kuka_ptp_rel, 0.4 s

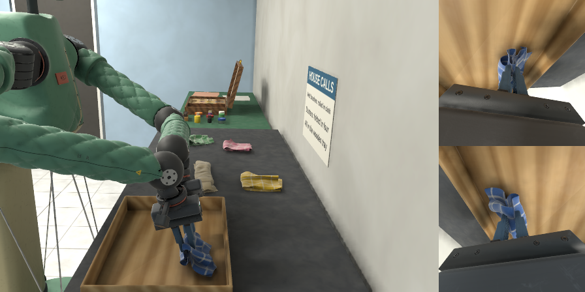R joints 78 86 -97 108 83 -57 -70, 648 -614 919, 23 11 -97, -97 -3 -24, 14. L joints 62 -18 -81 72 46 -74 -4, 647 -537 923, 24 -36 -90, 97 4 24, 6. Torso joints 756. Base. Camera 720 -1458 1431, 0 96 -29, 100 0 2

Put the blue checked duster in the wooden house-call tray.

R: PTP_REL {A1 -0.53, A2 -2.63, A3 -0.11, A4 -3.14, A5 3.78, A6 -7.19, A7 -1.22}
R: GRIP(10.0)
L: PTP_REL {A1 -2.13, A2 -0.47, A3 2.53, A4 -2.99, A5 6.00, A6 -0.49, A7 -3.25}
L: GRIP(5.8)
